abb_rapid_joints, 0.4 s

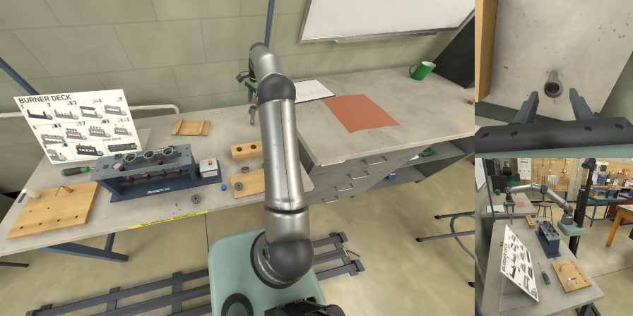R joints 5 49 -7 53 5 79 57, 702 -98 148, 0 0 -100, 93 37 0, 51. Torso joints 431. Base. Camera 5 135 635, 59 -12 -80, -20 -98 0
MoveAbsJ [5.4,48.5,-6.7,53.1,5.3,78.6,57.1], vmax, fine, tool0;
g_MoveTo 51.3;
Set_torso [431.5];
Set_base [0.0,0.0,0.0];

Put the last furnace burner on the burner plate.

MoveAbsJ [5.3,49.4,-6.6,56.5,5.4,74.3,56.5], vmax, fine, tool0;
Set_base [0.0,0.3,0.0];
